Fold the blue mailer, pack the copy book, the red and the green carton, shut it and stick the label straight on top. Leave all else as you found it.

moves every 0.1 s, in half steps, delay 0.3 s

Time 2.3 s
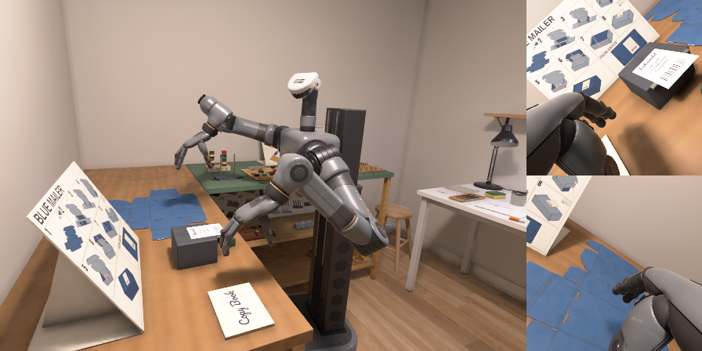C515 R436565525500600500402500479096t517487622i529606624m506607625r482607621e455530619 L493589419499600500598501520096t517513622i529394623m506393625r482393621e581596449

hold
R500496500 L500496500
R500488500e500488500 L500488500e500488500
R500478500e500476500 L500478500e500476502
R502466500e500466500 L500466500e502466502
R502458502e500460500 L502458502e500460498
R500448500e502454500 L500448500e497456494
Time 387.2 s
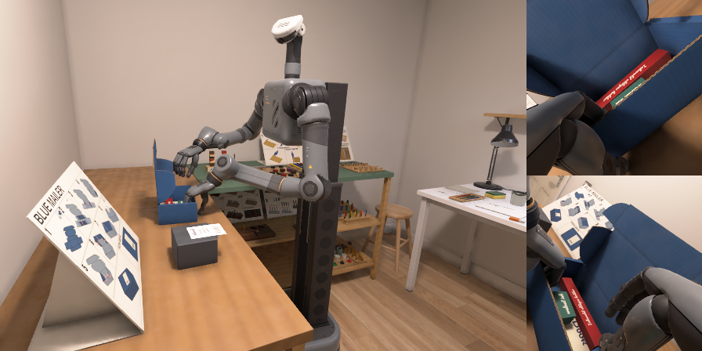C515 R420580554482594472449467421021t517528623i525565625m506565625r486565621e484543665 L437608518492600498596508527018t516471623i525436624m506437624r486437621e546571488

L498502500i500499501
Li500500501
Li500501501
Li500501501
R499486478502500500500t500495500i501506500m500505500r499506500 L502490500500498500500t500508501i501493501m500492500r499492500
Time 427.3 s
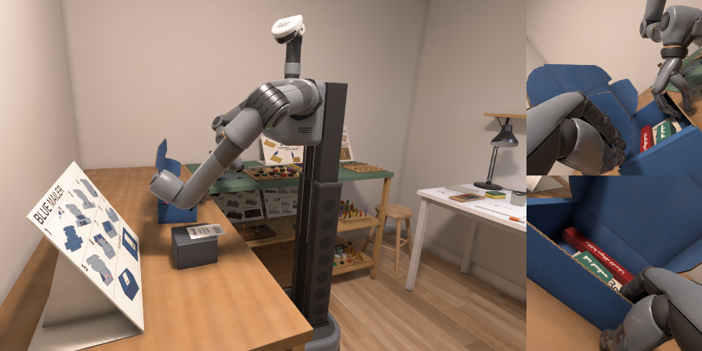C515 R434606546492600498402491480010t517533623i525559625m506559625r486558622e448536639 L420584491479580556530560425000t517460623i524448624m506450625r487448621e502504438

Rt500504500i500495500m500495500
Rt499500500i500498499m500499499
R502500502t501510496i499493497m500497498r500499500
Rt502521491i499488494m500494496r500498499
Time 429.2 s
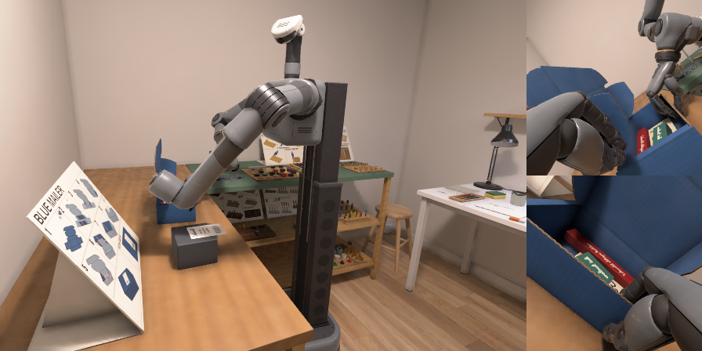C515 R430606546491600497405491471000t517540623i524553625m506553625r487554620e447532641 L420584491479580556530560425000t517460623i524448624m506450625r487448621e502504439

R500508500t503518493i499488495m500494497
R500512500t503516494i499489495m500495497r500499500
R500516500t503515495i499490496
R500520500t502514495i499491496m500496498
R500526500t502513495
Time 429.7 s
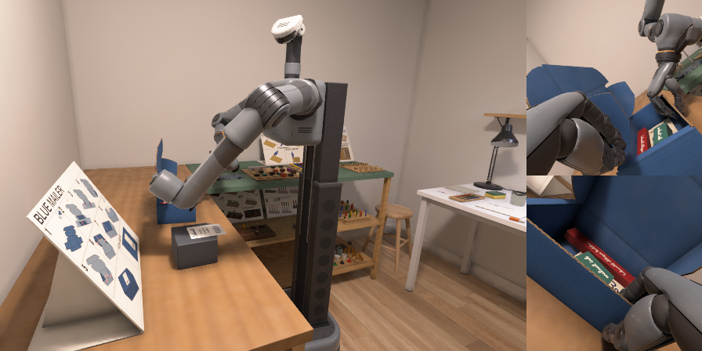C515 R430606546491600497405491471000t517539623i524553625m506553624r487554620e447533641 L420584491479580556530560425000t517460623i524448624m506450625r487448621e502504439

R500528500i499492497 Li500503499
Rt503512496
Rm500497499
hold
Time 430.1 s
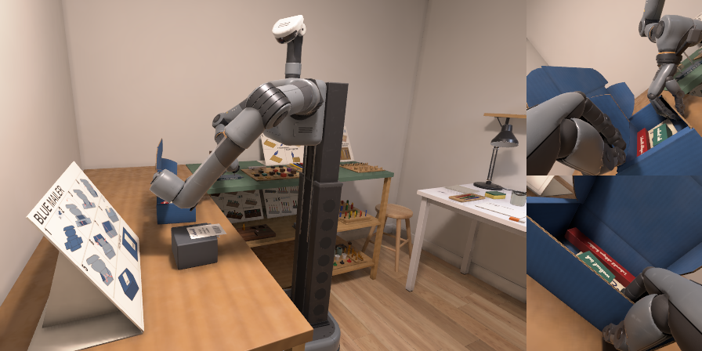C515 R430607546491600497405490471000t517539623i524553624m506553624r487554620e447533640 L420583492478580555530560425000t517460623i524448624m506450625r487448621e501504439

R500512502
R500516502t503519493i499488495m500495498r500499499
R500520502t504525489i499485493m500493497r500498499 Li500502499
R500526502t504526489i499484493
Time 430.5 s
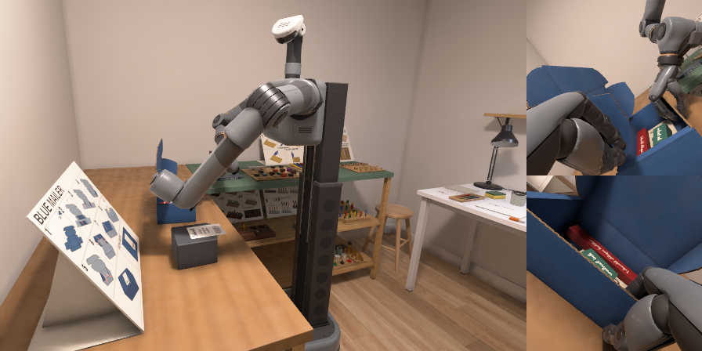C515 R430609546491600497405490471000t517539623i524553625m506553624r487553620e447534640 L420583492478580555530560425000t517460623i524448624m506450625r487448621e502504439

R500530502t504526488m500493496
R500534502
R500536502
hold
R501536504
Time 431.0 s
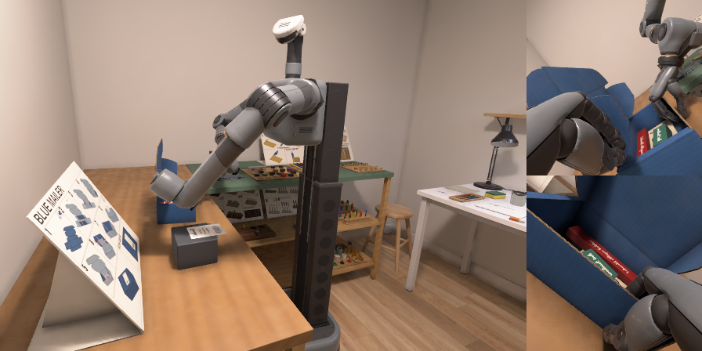C515 R430609545490599496405489471000t517539623i524552624m506552624r487553620e448534640 L421583492478580555530560425000t517459623i524448624m506450625r487448621e501504439

Li500503499
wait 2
R500538502 L495502507496486499500
L495500519489472496500
L500500528487468494500
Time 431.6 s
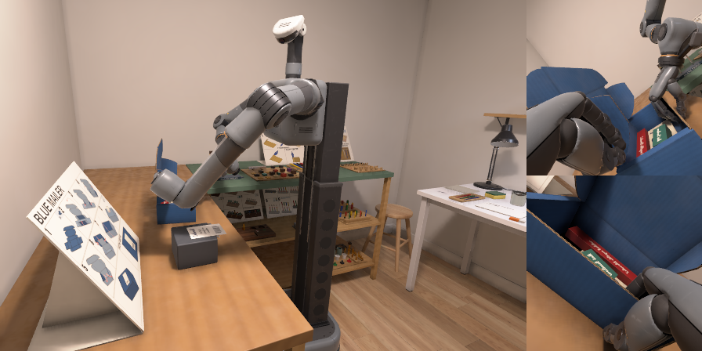C515 R430609546489599496405488471000t517539623i524552624m506552624r487553620e448535640 L421583492478580555530560425000t517459623i524448624m506450625r487448621e501505439

L503500534487468492500
L501502536486468490500
L498502539488470490500
L495504533491472491500
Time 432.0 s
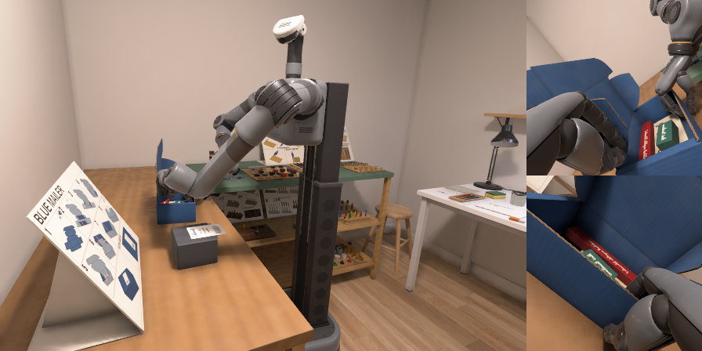C515 R430609545489599496405488471000t516539623i524552624m506552624r487553620e448535640 L421583496471585545545553428000t517459623i524448624m506450625r487448621e508502436

L494504527493472493500
L491504524495470495500
L486502518497466496500i500502500
L482502515498464498500
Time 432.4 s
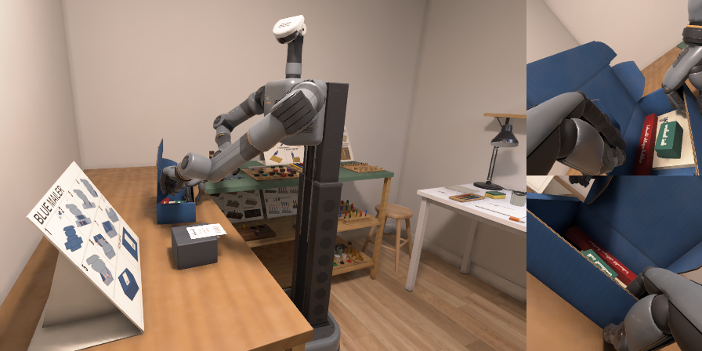C515 R430609545489599495405488471000t516539623i524552624m506552624r487553620e448535640 L421583504469590531564544436000t517459623i524448624m506450624r487448621e517508433

R501538504 L478504513498462500500i500503499e542622563
L476506516500462500500e529612573
L476506514500462500500e518596578
L474506514500464500500
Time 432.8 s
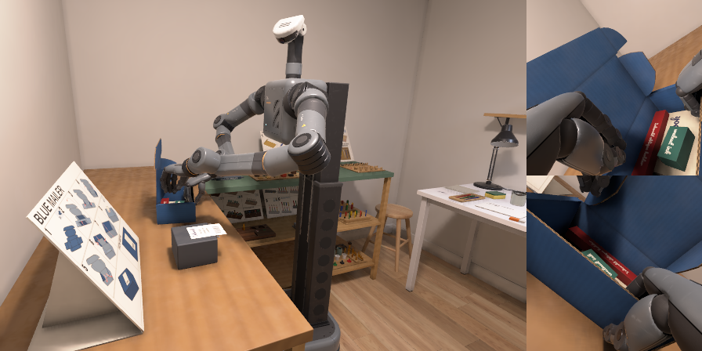C515 R430609545489599496405488471000t517539623i524552624m506552624r487553620e448535640 L420582508465591521578541453000t517459623i524448625m506450624r487448621e529533439

L469506513500464500500
L467506511500470500500
L469506507500480500500
L470506502500488500500t500497499
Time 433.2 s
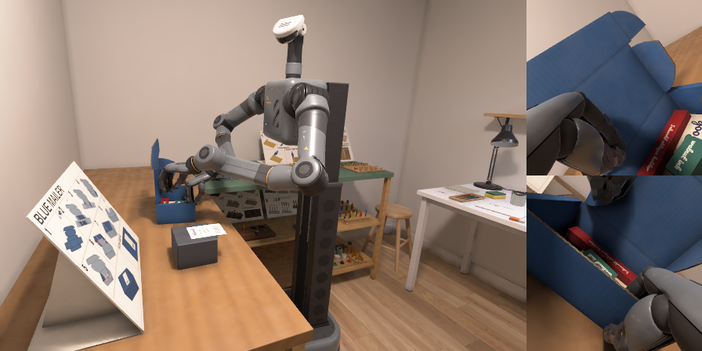C515 R430609545489599495405488471000t517539623i524552624m506552624r487553620e448535640 L416582511461591511588541476000t517460623i524448625m506450624r487448621e534553454

L472504500
L478504499
hold
hold
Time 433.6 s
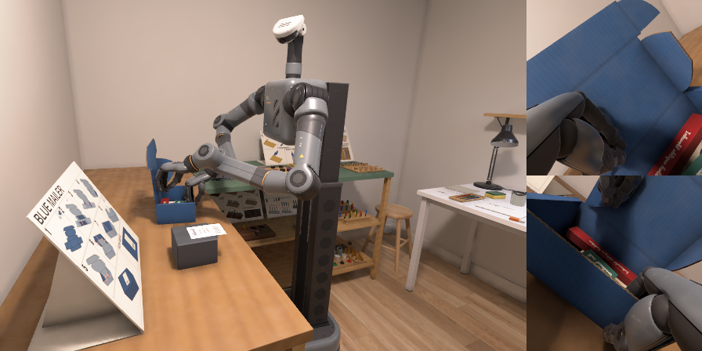C515 R430609545489599495405488471000t517539623i524552624m506552624r487553620e448535640 L411582512459591505590541488000t517460623i524448625m506450624r487448621e531561465

hold
hold
Lt501496499
hold
hold
hold
hold
Lt500497499
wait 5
Lt501496499
hold
hold
L514504498500516498500m500500499
L536504499500530498500t500501500i500498500m500496500r500495501
L556502496499524496500t500508500i501489501m500489501r499490500
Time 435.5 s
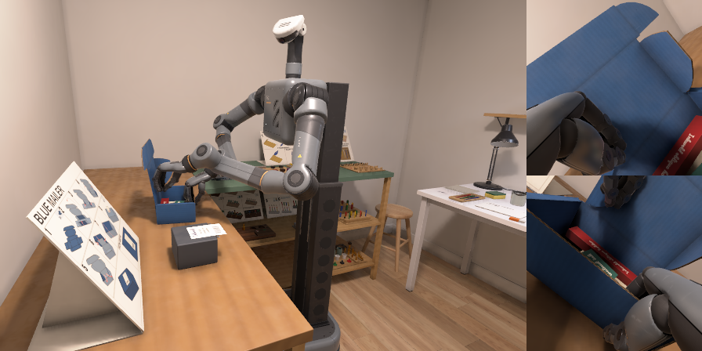C515 R430609545489599495405488471000t517539623i524552624m506552624r487553620e448535640 L409582513459591505590541488000t517459623i524448625m506450624r487449621e529561465

L570498496499510492500t500512501i501489501m500486501
L573494487499506490500t500510500i501490500m500488501r499493499
L565492476497508490500t500506500m500491499r499494500
L550494466497520492500m500497500
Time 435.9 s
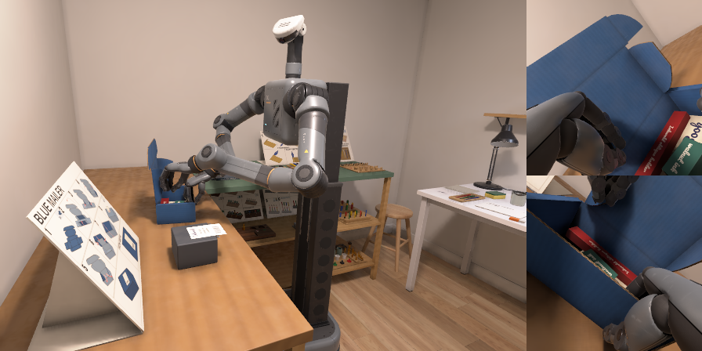C515 R430609545489599495405488471000t517539623i524552624m506552624r487553620e448535640 L419582512462592510588540475003t517463623i524443625m506444625r486442621e534556457

L531496463499530496500
L512498474502522498500i500499500m500501500
Lm500501500
hold
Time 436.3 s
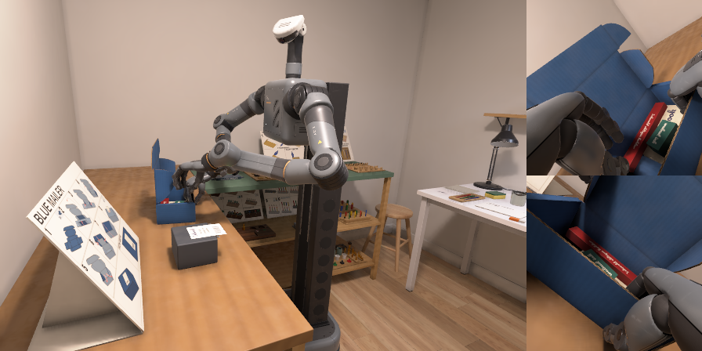C515 R430609545489599495405488471000t517539623i524552624m506552624r487553620e448535640 L433580508467594512587535465020t517471623i525436625m506433625r486435621e545546448

hold
hold
hold
L493504497
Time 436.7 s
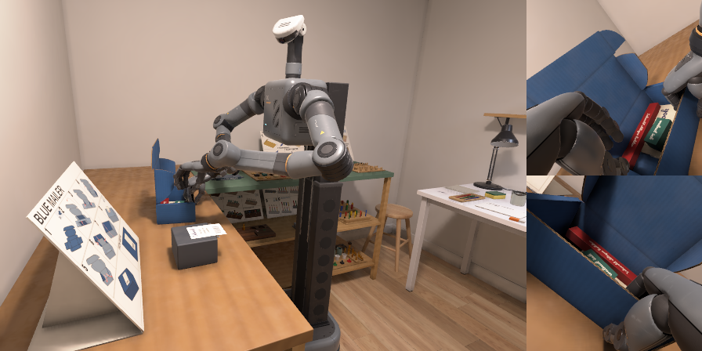C515 R430609545489599495405488471000t517539623i524552624m506552624r487553620e448535640 L435580506468594515584535459020t517471623i525435625m506434625r486435621e546538442

L491506495
L489508494
L491506495
hold
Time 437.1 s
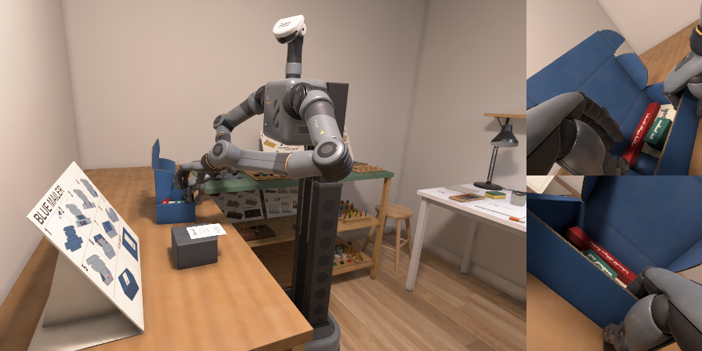C515 R430609545489599495405488471000t517539623i524552624m506552624r487553620e448535640 L435580506468594515584535459020t517471623i525435625m506435625r486435621e546538442

hold
R501528504t502514496i499492497m500496499r500499500
R501516504t500499500i500499500m500499500r500499500
R501506504i500501500m500501500r500501500
R501498504t500498500i500502500m500501500r500502500
R503496504t500499500i500502500m500502500r500503500
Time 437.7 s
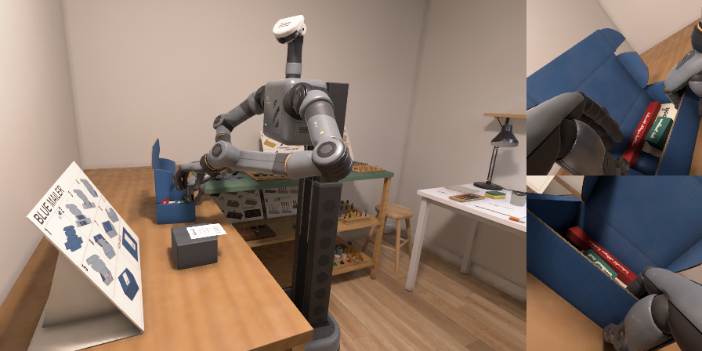C515 R430609545490599496405489471000t517539623i524553625m506553624r487553620e448535640 L434580505468594515584535459020t517471623i525435625m506435625r486435621e546538442

Rt500498499i500502499m500503499r500503500
Rt500492500i501512500m500512500r499509500
R500500500t500493500i501514500m500510500r499509501
Rt500495501i501509500m500507501
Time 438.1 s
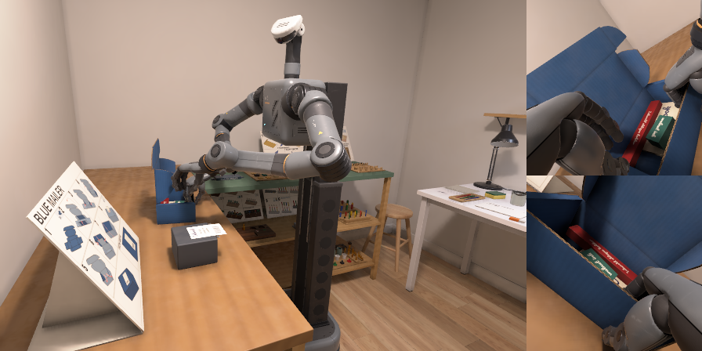C515 R430608546491600497405491471002t517536623i524555625m506555624r487555620e448534641 L433581505469594515585534459020t517471623i525435625m506435625r486435621e546538442

R500498500t500498501i500502500 L500504498500502500500t500503500i500497500m500498500r500497500
R502488500500502500500t500493500i500504500m500506500r499507500 L502510488502514502500t500508500i501492500m500492500r499492500
R502476500502504500500t500488500i501509500m500511500r499512500 L505518477507528505500t500514500i501487500m500487500r499490500
R502472500502506500500t500484500i501515500m500514500r499513500e492490497 L506520469509536507500t500517500i502484500m500483500r499488500
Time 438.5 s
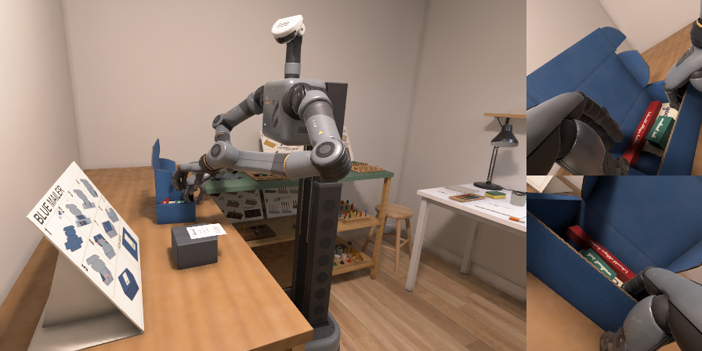C515 R430608546491600497405491471020t516530623i525567625m506565624r486564621e448534641 L433580505469594515585535459020t517471623i525435625m506435625r486435621e546538442

R502474500t500483500i502516500m500515500r499516500 L503518467509534507500t500515500i501486500m500486500r499487500
R502478500500502498500m500512500r499512500 L496514474509524505500r499488500
R500482500 L491510477507516505500
R500484500 L489508481505514503500
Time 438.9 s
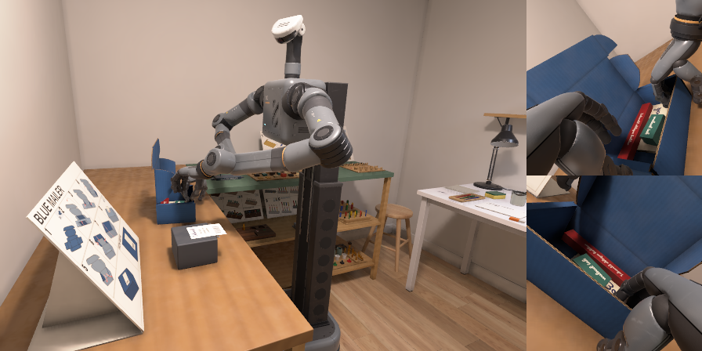C515 R430603546491600498404491473040t516519624i526576625m506575625r485575621e447533641 L435584502469592524575539446045t517484624i526422625m506422625r485425621e542524435

R500484500 L491506481505516503500
R502484500 L493508483505516503500m500499500
R502484500 L494512485504518501500
R500486500 L494512489504518501500
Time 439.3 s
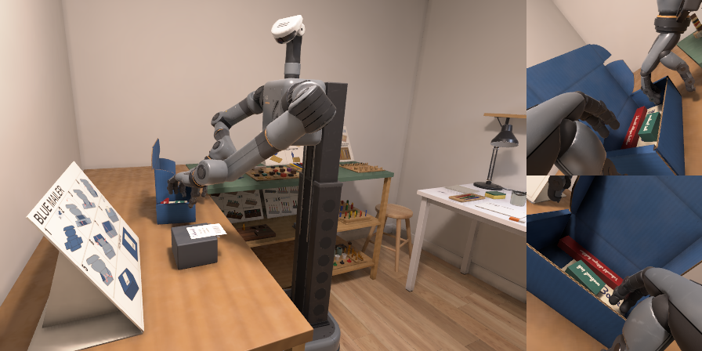C515 R430599546492600498404492474063t516507623i527587625m506587625r484587621e446531641 L433586497470590533565544438063t516493624i527414625m506414625r484413621e527503431

R498478500 L488514488505524505500
R500456500e490478503 L480524485509542509500
R502436484e482478488 L474528486514554510500
R500428441500498500500e470490448 L477524493513548508500
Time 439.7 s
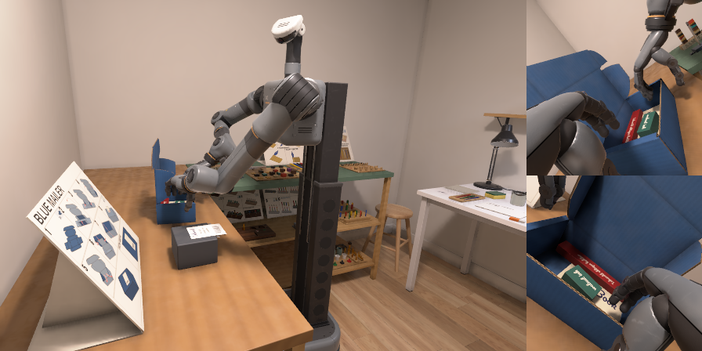C515 R430596546492600498404492474063t516507623i527587625m506587625r484587621e446530642 L432588494472588539555548432064t516494624i527414625m506413625r484413621e517498432

R497418413500496500500e462494421 L484518498509532505500
R494400416500492500500e463480425 L492508499
R489386439500486500500e468460450 L500502500500504502500
R483376468500482500500e475444483 L502498502
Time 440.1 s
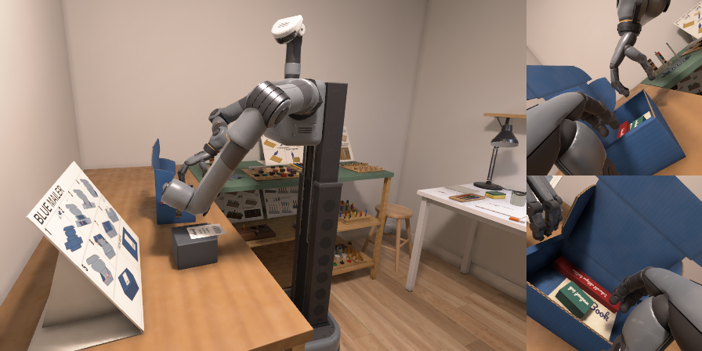C515 R430584541492600498404492474063t516507623i527587625m506587625r484587621e442527638 L428592492482582554527557422064t516494624i527414625m506413625r484413621e500504439

R475372492500476500500e484436513 L501498504500500500500
R464372505500466500500e493430537
R447386510500456500500e504430554
R420420504500446500500e511446551
